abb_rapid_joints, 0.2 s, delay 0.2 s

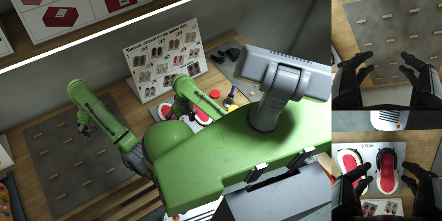R joints -36 -27 88 49 56 -143 -10, 395 29 113, 0 0 -100, -20 98 0, 68, tips 19 -42 146, 18 42 147, -18 43 147, -18 -43 147. L joints 29 -19 95 42 108 162 -11, 436 392 184, 0 0 -100, 0 100 0, 62, tips 19 39 147, 18 -39 147, -18 -39 146, -18 39 147. Torso joints 746. Base. Camera -196 302 1192, 52 -18 -84, -33 -94 0
T_ROB_R: MoveAbsJ [-35.6,-27.2,88.4,49.2,56.2,-142.9,-9.7], vmax, fine, tool0;
T_ROB_R: g_MoveTo 68.3;
T_ROB_R: Set_thumb [18.8,-42.1,146.3];
T_ROB_R: Set_index [18.4,42.2,146.7];
T_ROB_R: Set_middle [-18.4,42.8,146.7];
T_ROB_R: Set_ring [-18.4,-42.6,146.7];
T_ROB_L: MoveAbsJ [28.5,-19.1,95.0,41.7,107.5,161.9,-10.7], vmax, fine, tool0;
T_ROB_L: g_MoveTo 62.1;
T_ROB_L: Set_thumb [18.6,38.7,146.7];
T_ROB_L: Set_index [18.4,-39.4,146.9];
T_ROB_L: Set_middle [-18.4,-38.8,146.4];
T_ROB_L: Set_ring [-18.4,39.2,146.7];
Set_torso [745.7];
Set_base [0.0,0.0,0.0];

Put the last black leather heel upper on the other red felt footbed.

T_ROB_R: MoveAbsJ [-35.2,-28.3,88.8,50.1,56.4,-143.0,-10.1], vmax, fine, tool0;
T_ROB_R: g_MoveTo 68.8;
T_ROB_R: Set_middle [-18.4,42.4,146.7];
T_ROB_R: Set_ring [-18.4,-43.2,146.7];
T_ROB_L: MoveAbsJ [28.0,-20.2,96.0,42.1,107.1,162.2,-10.5], vmax, fine, tool0;
T_ROB_L: g_MoveTo 62.5;
T_ROB_L: Set_thumb [18.6,38.8,146.8];
T_ROB_L: Set_index [18.4,-39.2,147.0];
T_ROB_L: Set_middle [-18.4,-38.5,146.4];
T_ROB_L: Set_ring [-18.4,39.8,146.4];
Set_base [-2.0,-17.9,2.0];
